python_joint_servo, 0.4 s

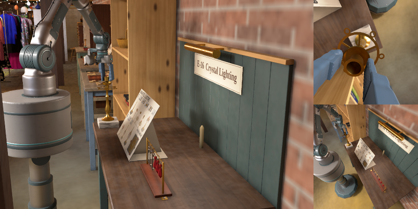R joints -36 33 106 0 38 0, 472 322 297, 4 3 -100, -58 81 0, 46. Torso joints 414. Base. Camera -264 -1781 681, 45 86 -24, 89 -46 0
arm.servo_j([-0.629, 0.568, 1.848, 0.005, 0.671, 0.002])
arm.gripper.move(0.046)
torso.move(0.414)
base.move(0.000, 0.000, 0.000)

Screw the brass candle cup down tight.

arm.servo_j([-0.630, 0.589, 1.809, 0.000, 0.742, 0.006])
